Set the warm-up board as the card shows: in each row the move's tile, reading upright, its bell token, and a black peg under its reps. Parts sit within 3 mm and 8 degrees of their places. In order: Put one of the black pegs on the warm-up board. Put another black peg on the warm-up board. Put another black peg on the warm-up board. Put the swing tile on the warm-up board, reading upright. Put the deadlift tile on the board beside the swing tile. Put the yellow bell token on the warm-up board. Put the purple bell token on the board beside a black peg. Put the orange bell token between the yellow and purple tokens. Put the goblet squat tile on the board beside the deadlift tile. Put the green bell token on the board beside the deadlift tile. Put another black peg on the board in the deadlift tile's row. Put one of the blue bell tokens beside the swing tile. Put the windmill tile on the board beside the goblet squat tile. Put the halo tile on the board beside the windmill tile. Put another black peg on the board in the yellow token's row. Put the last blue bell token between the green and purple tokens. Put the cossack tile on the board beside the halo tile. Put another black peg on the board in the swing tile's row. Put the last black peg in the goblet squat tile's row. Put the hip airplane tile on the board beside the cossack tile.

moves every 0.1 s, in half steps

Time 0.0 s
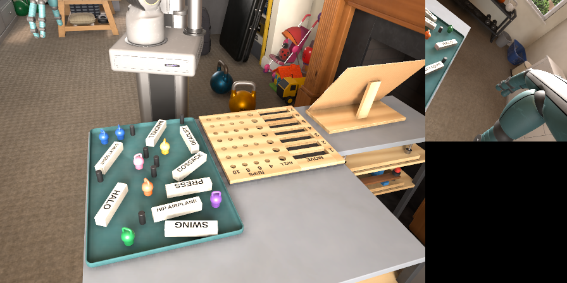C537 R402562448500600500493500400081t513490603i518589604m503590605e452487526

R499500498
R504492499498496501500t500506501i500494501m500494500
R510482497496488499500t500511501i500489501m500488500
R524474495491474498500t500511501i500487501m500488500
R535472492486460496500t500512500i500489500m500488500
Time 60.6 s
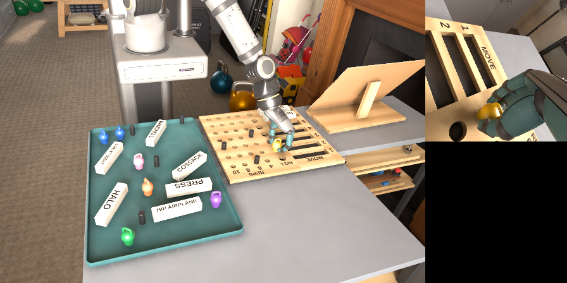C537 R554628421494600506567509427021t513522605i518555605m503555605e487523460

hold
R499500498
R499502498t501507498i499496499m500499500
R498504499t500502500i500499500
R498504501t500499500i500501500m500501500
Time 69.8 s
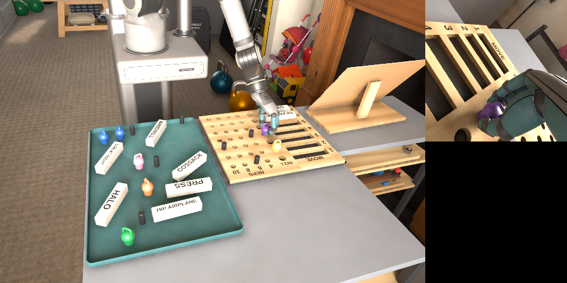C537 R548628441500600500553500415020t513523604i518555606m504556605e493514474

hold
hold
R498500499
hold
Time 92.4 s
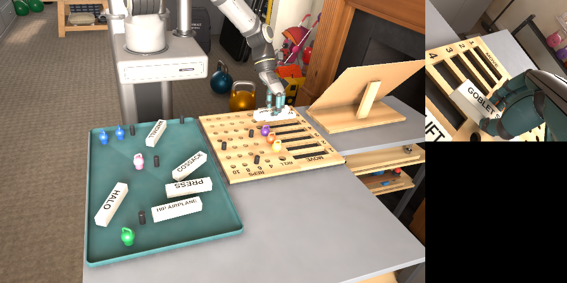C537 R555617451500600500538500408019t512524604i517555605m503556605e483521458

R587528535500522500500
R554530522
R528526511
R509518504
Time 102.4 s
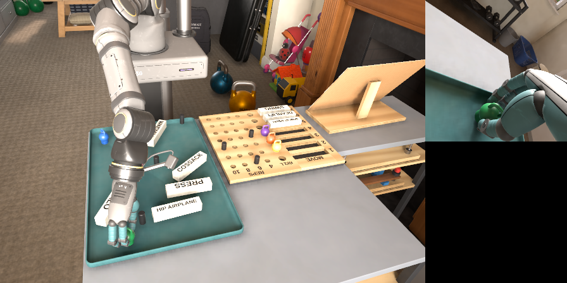C537 R466629344500600499479499402022t513521604i518556605m504555605e446551439

R514446519500496500500t501507498
R529438542500494500500
R548442572500490500500
R561454597500488500500i499495499
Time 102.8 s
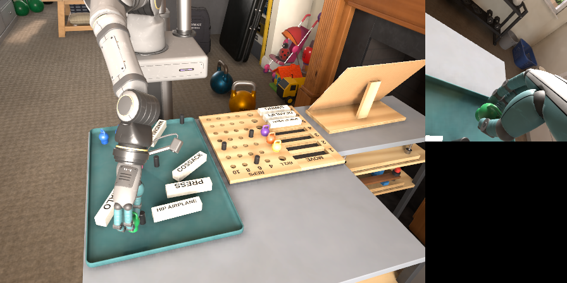C537 R470621349500600499481499402020t513523604i518556605m504555605e444540440

R573468614502486499500t500507499m500497500e495398533
R577478623502486501500e504408534
R580482625502484499500i500495499e510420535
R582486626502484499500m500498499e516430533
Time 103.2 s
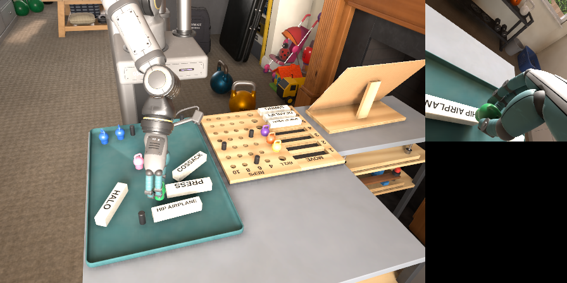C537 R481616367500600499489499401020t513522604i517556605m503555606e444525445

R582490624502484499500
R582492626502484499500
R582492624502484499500
R580494625500484500500
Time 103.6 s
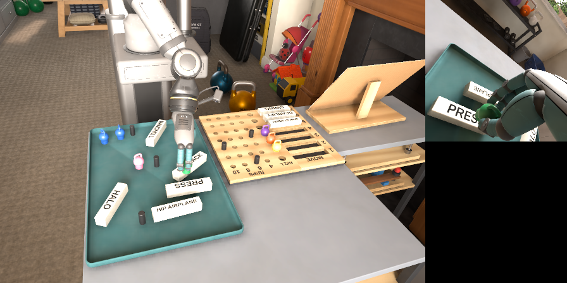C537 R494615386500600499497499400020t513522604i518555605m503555605e447516450

R579496623500484500500
R581496622500484500500e532478518
R581498622502484499500e534484515
R582500624502484499500e537490512
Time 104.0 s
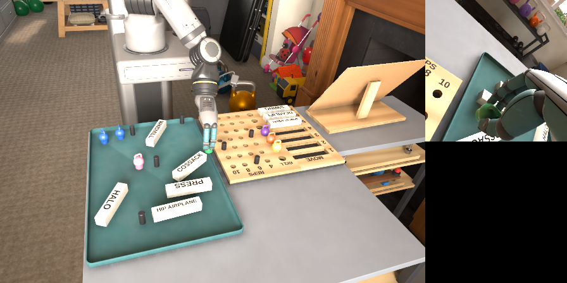C537 R507614405500600499506499400020t513522604i518555605m503555605e452511454

R580502625502484501500e543494511
R582502624502484499500e548498509
R581502622500484500500e554504505
R581504622500484500500
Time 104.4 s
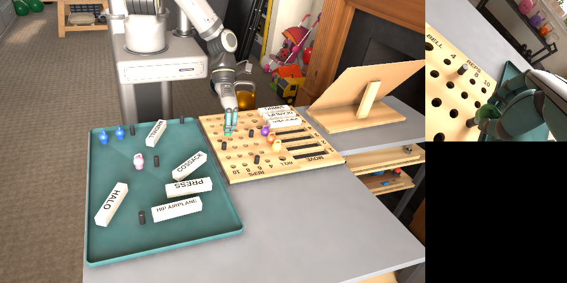C537 R520615424500600499514499401020t513522604i518555605m503555605e460511455

R579508623502484499500
R579510621502486499500
R579512621502486499500
R575516616500486500500
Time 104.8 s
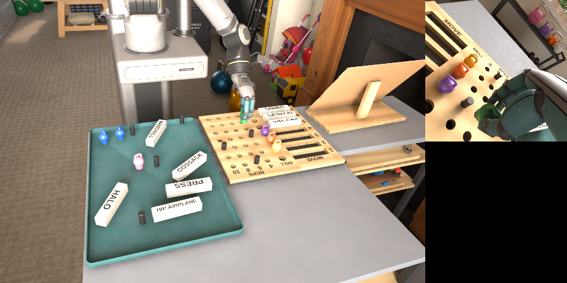C537 R532616443500600500522500403020t513522604i518555605m503555605e470513456

R564522600500486500500
R550528579e560540506
R532528551502492499500
R516526527502496499500
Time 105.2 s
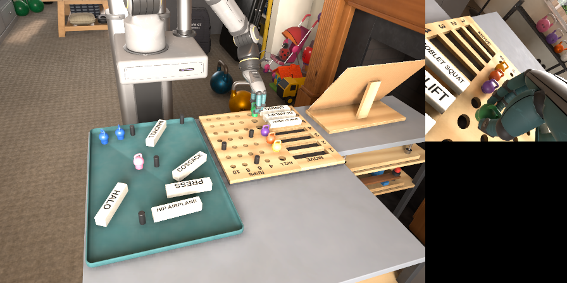C537 R541620457500600500528500404020t513522604i518555605m503555605e480519457

R505518509
hold
hold
hold
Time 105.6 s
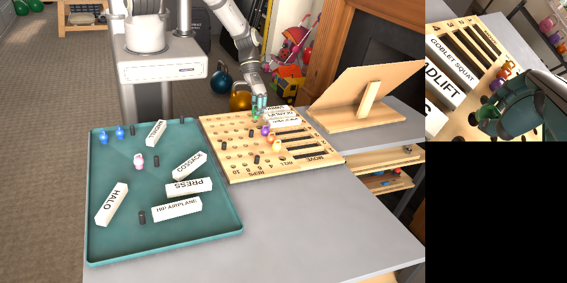C537 R542622459500600500529500404020t513522604i518555605m503555605e482521457

hold
R499490498504500501500
R499482498509500502500
R501478496516500504500
R501482496523500506500
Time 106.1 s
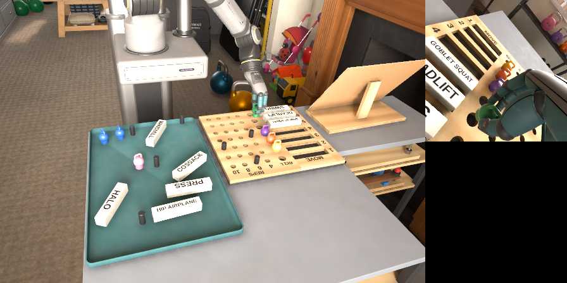C537 R542621459499600504529504404020t513522604i518555605m503555605e480519457

R501490496527500507500
R501498496527500507500
R501508496
R499514498511500501500
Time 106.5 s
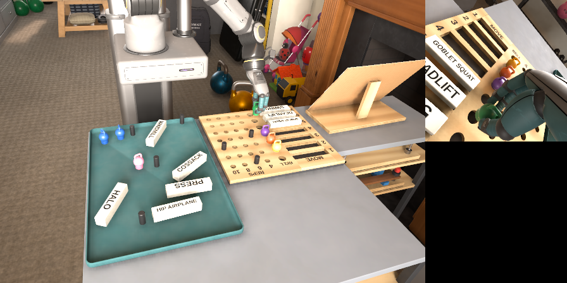C537 R543620459496598517529518406020t513522604i518555605m503555605e477519455

R498514499
R498508499
hold
hold
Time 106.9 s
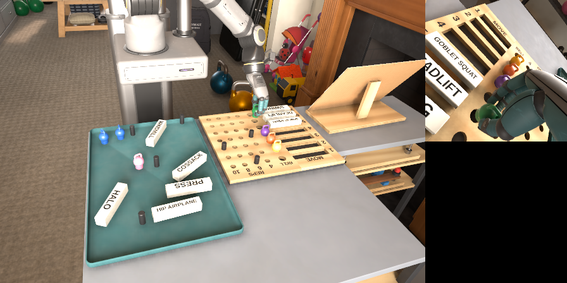C537 R543622458496598519529519406020t513523604i518555605m503555605e477521454

hold
R500502500500494500500
R500506500500488500500
R500508500500482500500
R498510499500482500500
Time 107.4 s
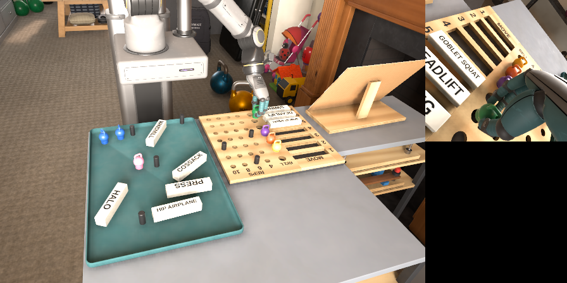C537 R543623459494598518534519408020t513522604i518555605m503555605e477521454

R498512499
R498514499500492500500
R499514498
R499512498
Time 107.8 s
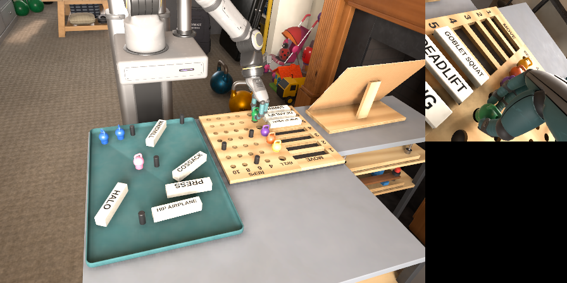C537 R542625458493598518538519410020t513523604i518555605m503555605e477522453

R500510500
R500510500
R498508501
R498508499
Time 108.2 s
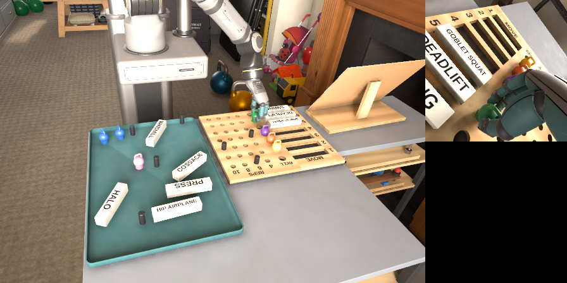C537 R543626458493598518539519410020t513523604i518555605m503555605e478523453

hold
hold
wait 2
R500502500
R500504500t500506499i500496499
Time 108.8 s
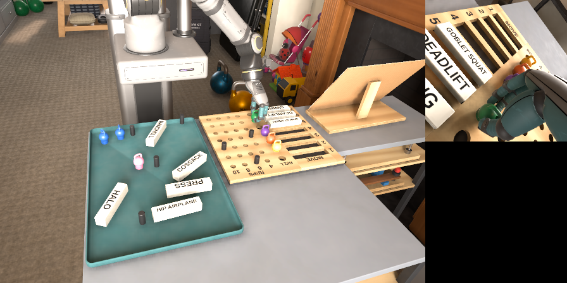C537 R543627458493598518539519410020t513523604i518555605m503555605e478523453

Rt500502500i500499500m500499500
R498504499t500499500i500501500m500501500
Rt500499500i500502500m500502500
Rt500498500i500502500m500502500
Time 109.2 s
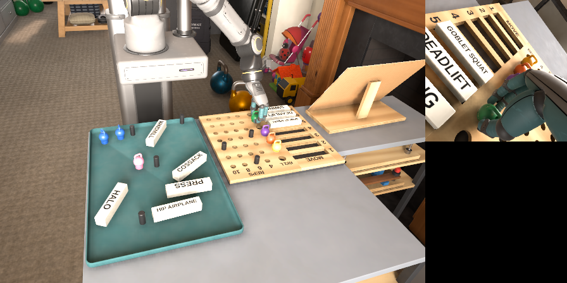C537 R543628458493598518539519410023t513521605i518557605m503556605e478524453

Rt500498500i500503500m500503500
Rt500496500i500505500m500506500
hold
hold
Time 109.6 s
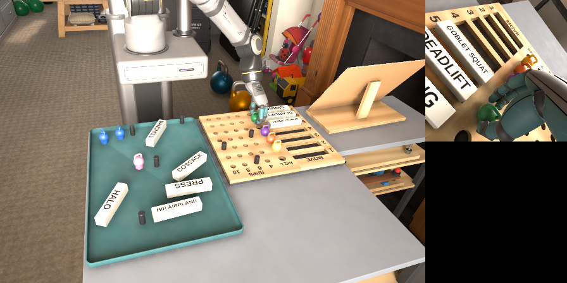C537 R542628458493598518539519410031t512518605i518561605m503561605e478524453

R494484495
R486470489t500504500i500497500m500497500e474480497
R466454475498498499500i500498500m500499500
R442450457496496499500t501509498i500495499m500498499
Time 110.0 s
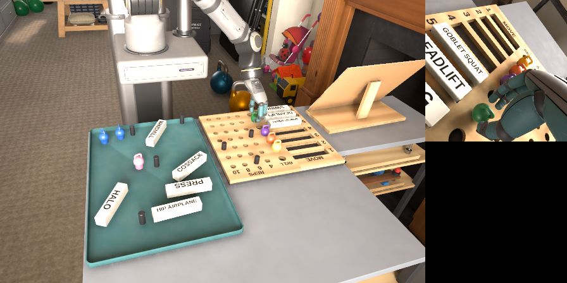C537 R541625457494598518539519410028t513520605i518560605m503560605e475521453

R418452439495496497500t500501500i500499500m500499500
R402458426493494498500t500504500i500497500m500498500
R393466419493494496500t500498501i500499501e400442521
R388472414491492498500t500501500i500499500e403450524
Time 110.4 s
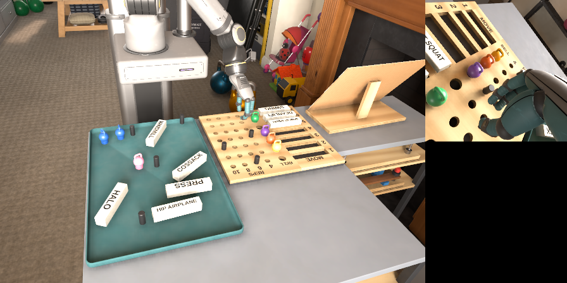C537 R528618447495599514542515410022t513523604i518558605m503559605e462512455

R385480413491494498500t500498500m500499500
R383484413491494498500t500498500
R383488413493494496500
R383492413493492496500e421480529
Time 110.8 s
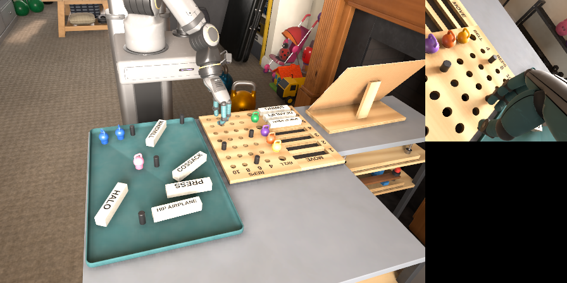C537 R510615433496599509545510411024t513521605i518557605m503558605e448505459

R383496413493492496500e421492523
R383500413491492496500e421502517
R383504413491494496500e422510512
R383508413491494498500e423520508
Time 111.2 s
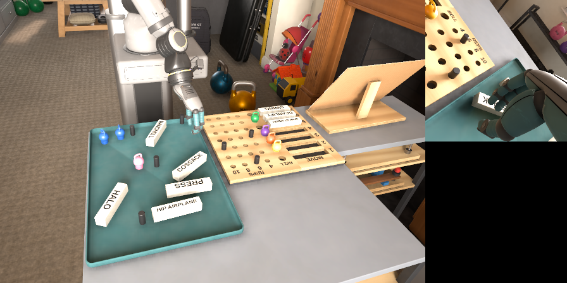C537 R492615419498600505549505413024t513521605i518557605m503558605e436505462

R388512416493494498500
R396518422493494498500
R417524437493494498500
R437528454495496497500
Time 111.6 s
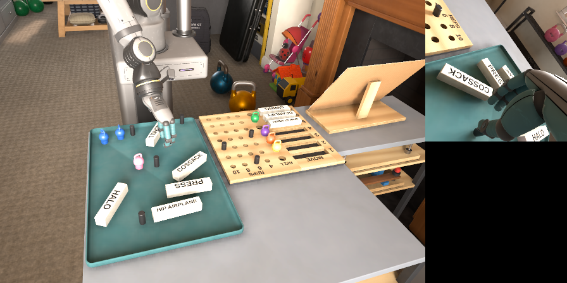C537 R476617407499600501552501415024t513521605i518557605m503558605e425509462

R463522471
R481514485
hold
hold
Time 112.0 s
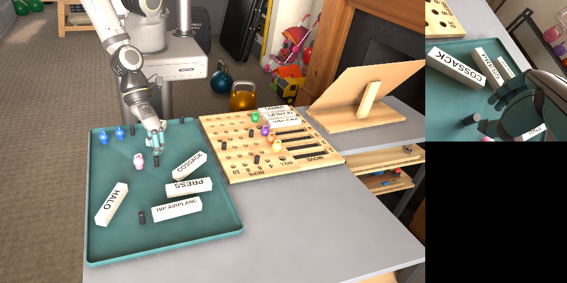C537 R471620403500600500553500415024t513521605i518557605m503558605e421513461

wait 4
R502500499
hold
hold
hold
R500510500
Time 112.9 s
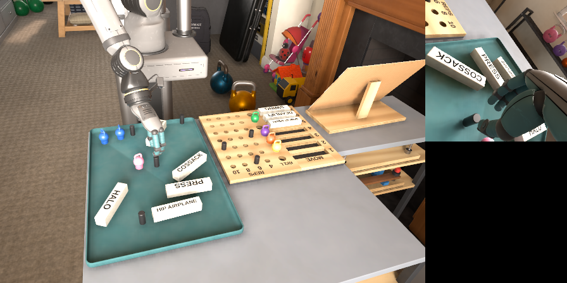C537 R471620403500600500553500415024t513521605i518557605m503558605e421513461

R500522500
R500534500
R500540500
R500540500
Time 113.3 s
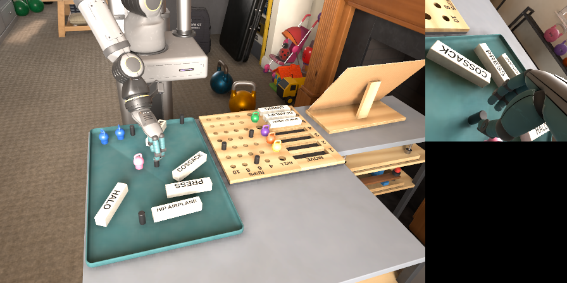C537 R471625403500600500553500415024t513521605i518557605m503558605e419517459

R500534500t500503500i500498500m500498500
R500522500t500505500i500495500m500495500
R500512500t500505500
Rt500505500i500495500m500495500
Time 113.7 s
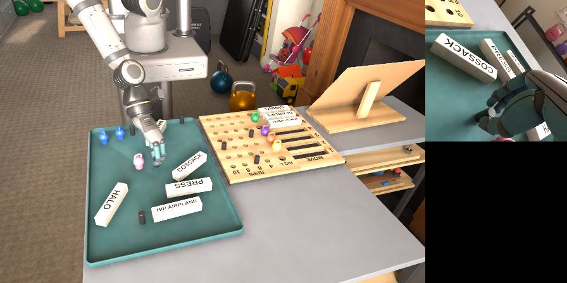C537 R472629403500600500553500415015t513526605i518553605m503554605e417522457

Rt500504500i500495500m500495500
Rt500504500i500495500m500495500
Rm500495500
Rt500500499i499500500m500495500
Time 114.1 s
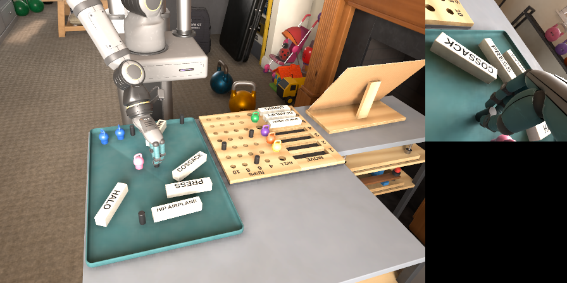C537 R471629403500600500553500415009t513528605i518550606m503548605e417522457

Rm500495500
R500498500t500506499i500496499m500500499
R503484503500498500500t501511498i500493498m500500499
R511466509500494500500i500493498
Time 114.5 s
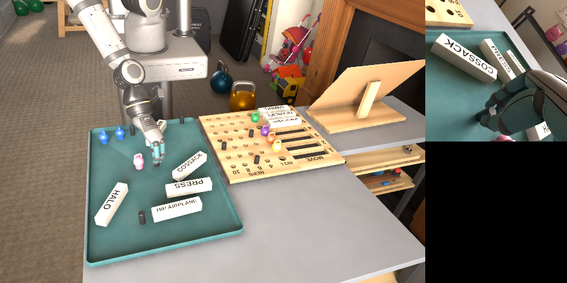C537 R472628404500600500553500415007t513529605i518550606m503547605e417521457

R529450527500484500500m500498499
R549440546500472500500i499492498
R569444565500460500500i499492497
R581452577500454500500
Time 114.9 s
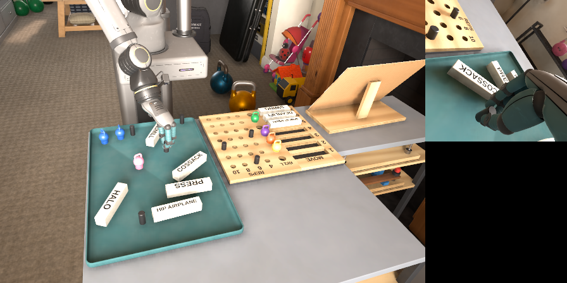C537 R479619410500600499565500424007t513529605i518550606m503547605e421513461

R587462583500450500500t501509497
R589470585500448500500
R590478586502448499500
R592486586502448499500t501510497
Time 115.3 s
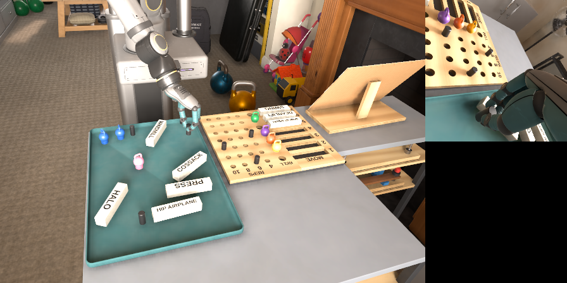C537 R493615424500600499583500445007t512529605i518550606m503547605e426508463

R592490586502448499500i499492497
R592494586500448500500
R592498586500448500500i500491497
R590504586500448500500i500491497
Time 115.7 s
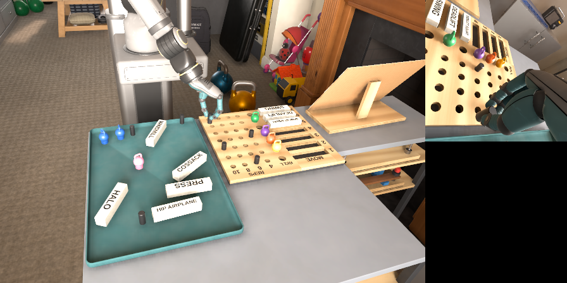C537 R507614437500600499595500470006t512529605i518549606m503547605e434507461

R589510585500448500500
R586514581500450500500t502511497
R575524572502456499500m501498499
R560532557502464499500t502511496i499491497
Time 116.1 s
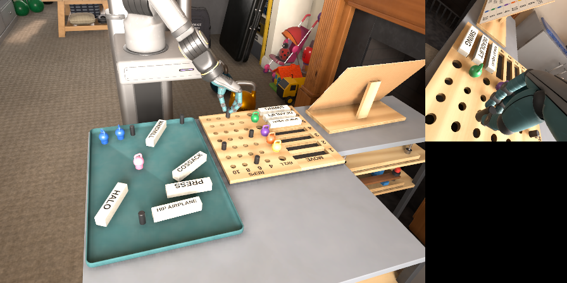C537 R520617450500600500600500496006t512529605i518549606m503547605e444509456

R538534537
R520530519500488500500
R506520507
hold
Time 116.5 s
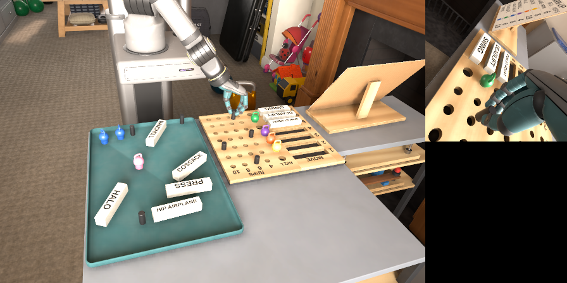C537 R524621453500600500600500503006t512530604i518550606m504547605e449513452

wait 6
R498498499
hold
hold
hold
R496506499503500495500
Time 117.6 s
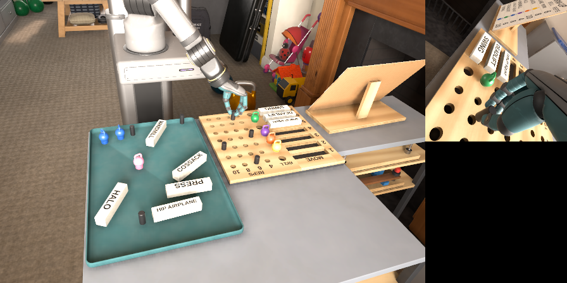C537 R524621453500600500600500503006t512530604i518550606m504547605e448514452

R496514499504500493500
R496518499
R498518499501500496500t503511497i499490497m500497499
R498516501
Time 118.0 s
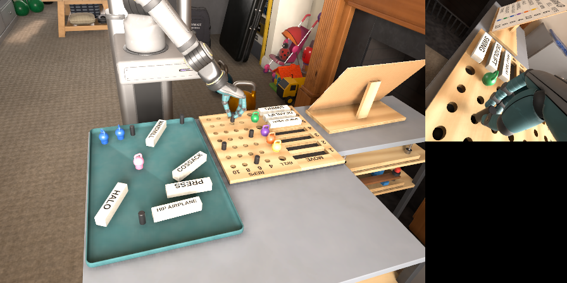C537 R524624453503600501600497503006t512530604i518550606m504547605e445518449

R498512501499500498500
R498510501
R499508498
R499510498
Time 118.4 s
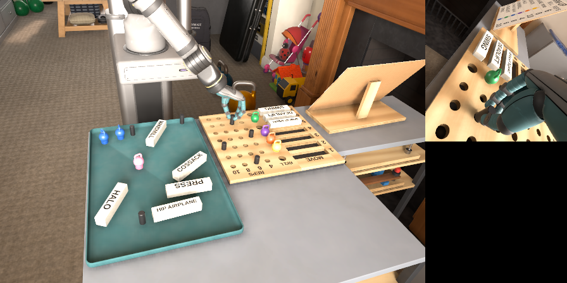C537 R523625453504600501600496503006t513529605i518549606m504546605e444520448

R500508500
R500506500
hold
hold
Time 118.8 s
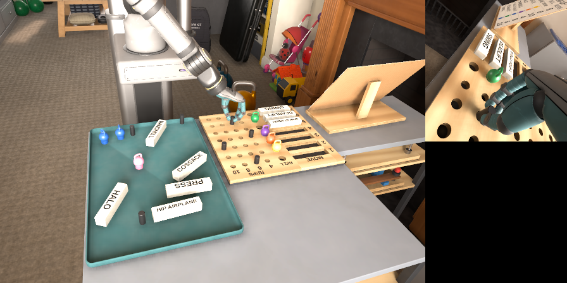C537 R523627453504600501600496503006t513529605i518549606m504546605e445521447

hold
R500502500
R500506500t502508497i499492497m500499499
Rt501503499i500497499
R498506499t500499500i500501500m500501500
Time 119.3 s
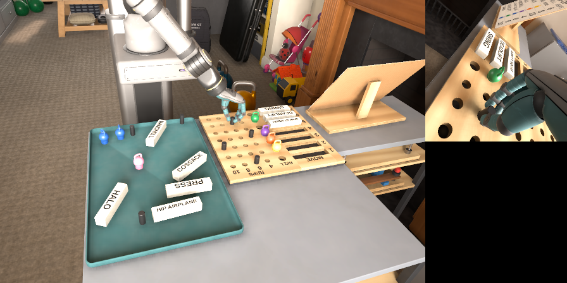C537 R524628453504600501600496503007t513528605i519550606m504547605e445522447

Rt500499500i500502500m500502500
Rt500498500i500502500m500502500
Rt500498500i500502500m500503500
R500500500t500495500i500506500m500506501
